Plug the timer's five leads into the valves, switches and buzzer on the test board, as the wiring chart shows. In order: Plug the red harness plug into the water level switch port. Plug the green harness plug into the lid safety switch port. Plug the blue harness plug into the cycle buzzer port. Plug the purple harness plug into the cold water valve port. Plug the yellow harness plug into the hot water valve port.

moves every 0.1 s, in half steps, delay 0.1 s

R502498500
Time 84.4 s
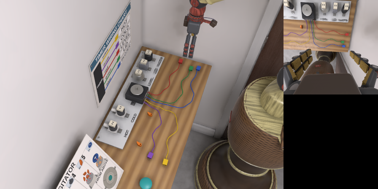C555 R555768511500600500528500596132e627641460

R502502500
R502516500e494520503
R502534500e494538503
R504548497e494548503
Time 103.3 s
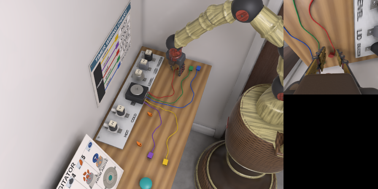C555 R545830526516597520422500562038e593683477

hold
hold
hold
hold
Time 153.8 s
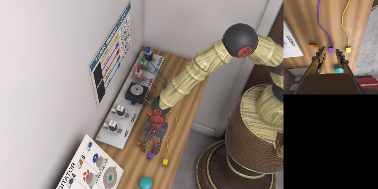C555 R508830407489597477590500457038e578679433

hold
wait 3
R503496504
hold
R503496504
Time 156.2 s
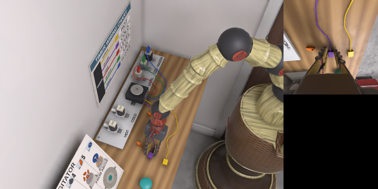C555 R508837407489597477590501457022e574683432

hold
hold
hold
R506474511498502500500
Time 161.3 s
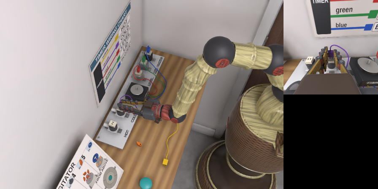C555 R475816459410525536537500593021e565698437

R500500502
hold
R499500504
hold
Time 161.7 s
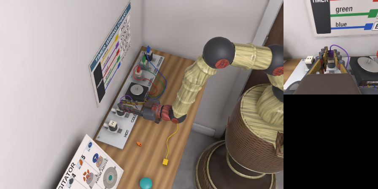C555 R475817459410525536537500593021e565698437

R499502504
R502502502
R506502501
hold
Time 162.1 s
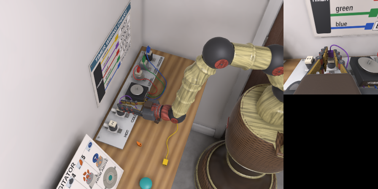C555 R474817459410525535537500593021e565699437

hold
R504506499
R504510499
R504514499
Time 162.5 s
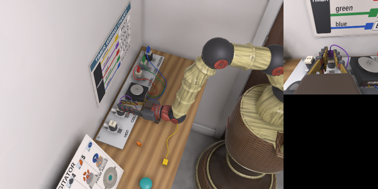C555 R474817459410524536537500593021e564700437

R506518499
R506520499
R506522501
hold
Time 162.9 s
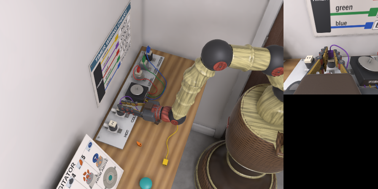C555 R474819459410523536537500593021e563701437

hold
R504508501
R504502501
R504496501
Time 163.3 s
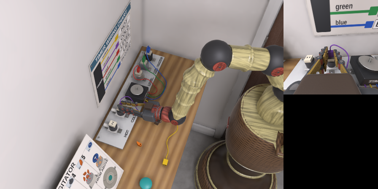C555 R474819459410523536537500593021e563702437

R504492501
R504490499
hold
hold
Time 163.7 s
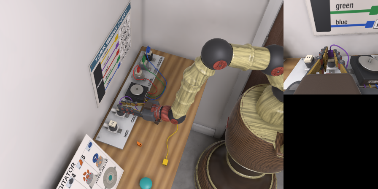C555 R474819459410526536537500593021e564700437

R504494501
hold
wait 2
R504494501500500500517
hold
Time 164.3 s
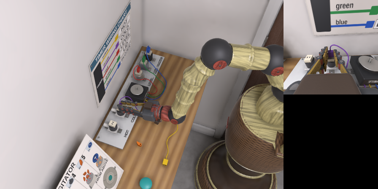C555 R474819459410525535537500593021e564700437

hold
hold
hold
hold
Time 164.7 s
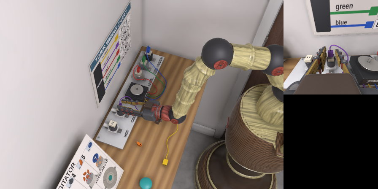C555 R475818459410525535537500593038e564700437

hold
hold
R525490490
R551482478498496500500
R572472467486492498500
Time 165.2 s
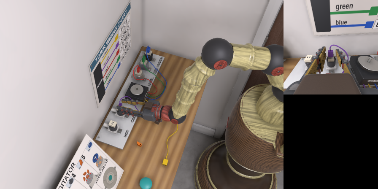C555 R476818459410526536537500593038e565699437

R579464460469490497500
R572456455454490493500
R559452452444490490500
R546450455439494487500
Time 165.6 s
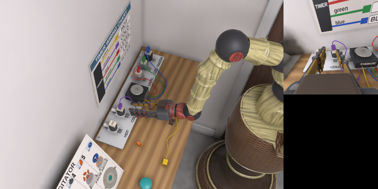C555 R493810449409536522531522593038e581681438

R542456455439498483500
R539464453440502481500
R537474450440508477500
R536488444445514472500
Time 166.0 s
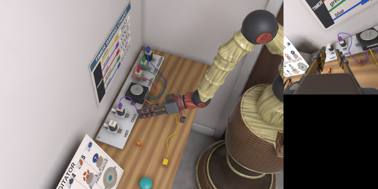C555 R501803439414552503535555576038e598667440

R534498442450518465500
R535506440457522460500
R533508440463526455500
R535512440468528452500
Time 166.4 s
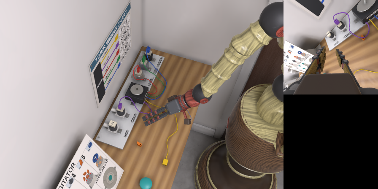C555 R508803427430571494560564548038e606661437

R534512442473528454500
R524508456481522467500
R516504473489512481500
R511502480492508487500
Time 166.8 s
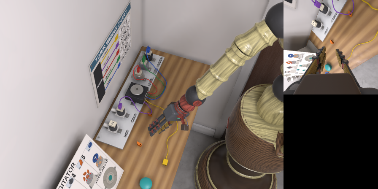C555 R514806417451586491583550526038e606660435

R511500482494508489500
R510500486497508490500
R510502488498508490500
R508502485498510490500
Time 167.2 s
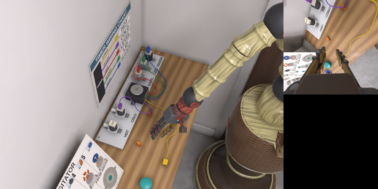C555 R516807414457590491588544519038e604659433

R510502484496510488500
R513506482492512487500
R520518471485522478500
R528534457477532467500
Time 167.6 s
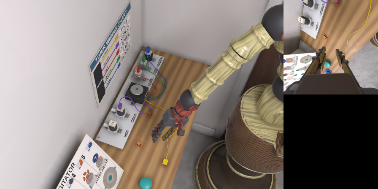C555 R518809410465593491593536509038e602661431

R529546453472538462500
R526554460472540464500
R522556470475536469500
R517554479482528476500
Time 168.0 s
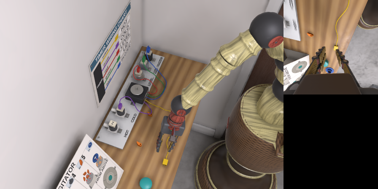C555 R523820401486597480597510479038e590668429

R510544488490514487500
R509534495
R506518497
R504506499
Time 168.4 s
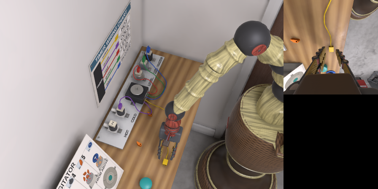C555 R525829398493597476595500470038e584673428

R502500502500500500500
hold
hold
hold
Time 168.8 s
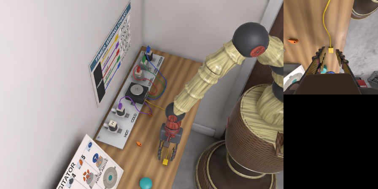C555 R525830398493597476595500469038e584673428

R504508501
R504520501
R504526501498498500500
R502524500
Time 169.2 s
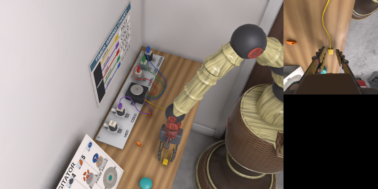C555 R525833398493597476595499470038e582675428

R502516502
R504510501
hold
hold
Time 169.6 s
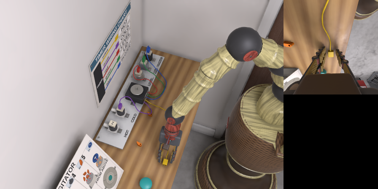C555 R525837398492596475596500470038e580678427

hold
R502500502500500500462
hold
hold
hold
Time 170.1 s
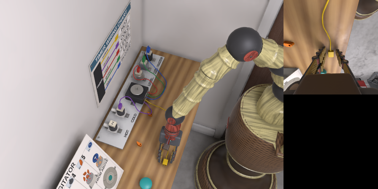C555 R525837398492597475596500470038e580678427

hold
hold
hold
hold
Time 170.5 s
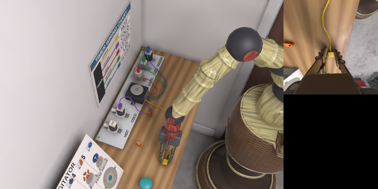C555 R525837399492597475596500470022e580678427

hold
hold
hold
hold
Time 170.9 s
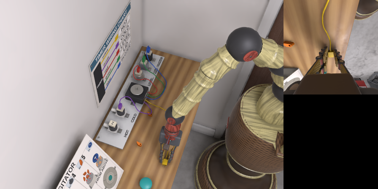C555 R525837398492596475596500470021e580678427

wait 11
Re533526503
Re533526503
Re533526503
hold
R507494503
R508474511500502500500
R509448521500504500500
R514420538500508500500
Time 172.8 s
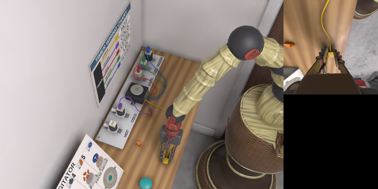C555 R526834400492596475595500469021e581677428

R518406554500510500500
R515398571502512502500
R511396583505510505500
R510398590513498520500
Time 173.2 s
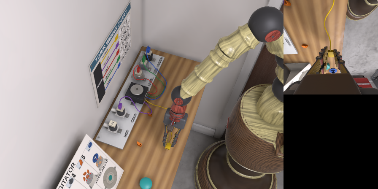C555 R528812414487596476592503462021e600661438

R516400589521484533500
R528404579530474538500
R539408571534470539500
R542414564536470539500
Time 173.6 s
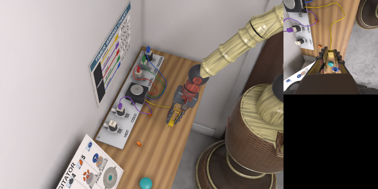C555 R532795429468594487593528476021e621653441

R540418561536470539500
R523426557535470541500
R502442550533472542500
R469466533533470542500
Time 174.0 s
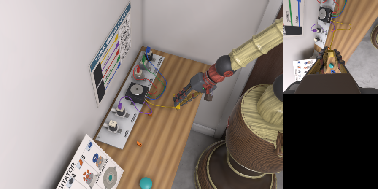C555 R538778441439580500579560510021e653648443

R442486519533470542500
R433500510532476536500
R437506499527478530500
R446506492522480527500
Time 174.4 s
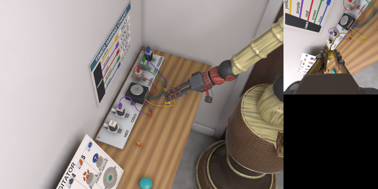C555 R525777443421562501558572537021e642651443

R465502485513484520500
R477498495510490515500
R483498505512494510500
R481502505511496506500
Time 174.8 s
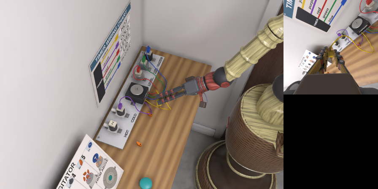C555 R519778442415553500546574549021e632653443

R480502501509496507500
R480500499509496507500
R482500499509494507500
R482500499509494509500
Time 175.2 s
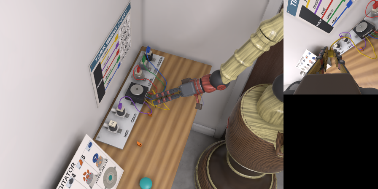C555 R514779441413549500541572556021e626654443

R480502499509494509500
R453506495524492509500
R418514490542488510500
R399518487552490508500
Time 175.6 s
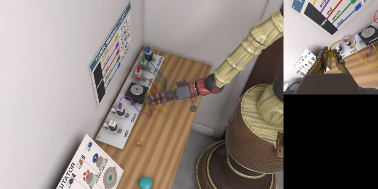C555 R503781440410543503532564570021e614659441

R403518489552496508500
R414514491550500507500
R420514492547504505500
R420516492545506503500
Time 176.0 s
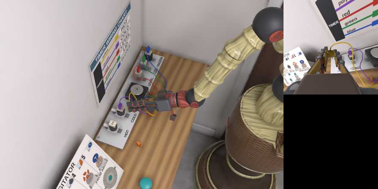C555 R483785438408535516529536589021e595668435

R426534493545508501500
R437556498544510499500
R451572499540510500500
R470578503528506500500
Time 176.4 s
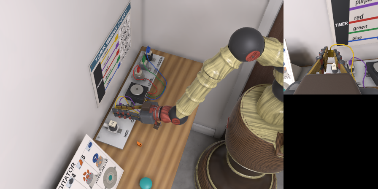C555 R468797437409528532535507593021e577683426

R486576504516504500500
R497556505
R501536504
R502516502
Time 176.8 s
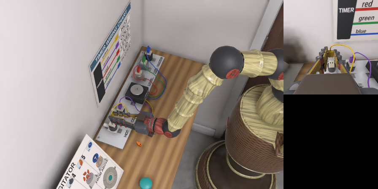C555 R466810437410525536537500593021e568695423

R502506502
hold
hold
hold
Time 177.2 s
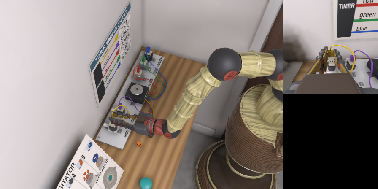C555 R466811437410526536537500593021e567696423

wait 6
R504510501
R504522501
R504524501
R502516502
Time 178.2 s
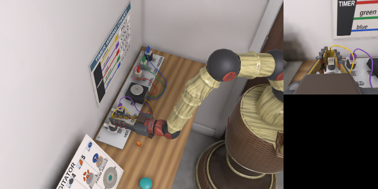C555 R466814437410526536537500593021e565699422

R504508499500500500500
R504504501
R502500502
R500500502
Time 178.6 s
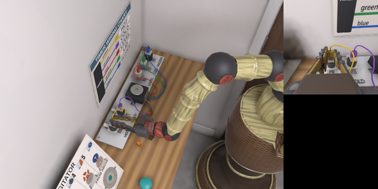C555 R466816437410525536537500593021e565701422

R498500502
hold
R499502504
hold
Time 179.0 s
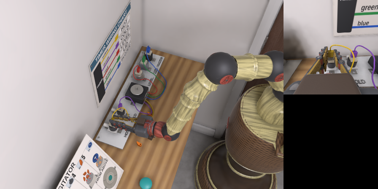C555 R466817437410526536537500593021e564701422

R504500501
R506502501
hold
R506502501
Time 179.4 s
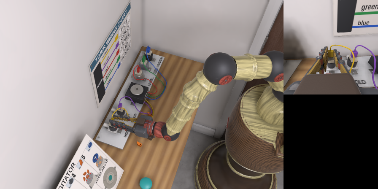C555 R466817437410525536537500593021e564701422

hold
hold
R504506501
R504510499
R504516499
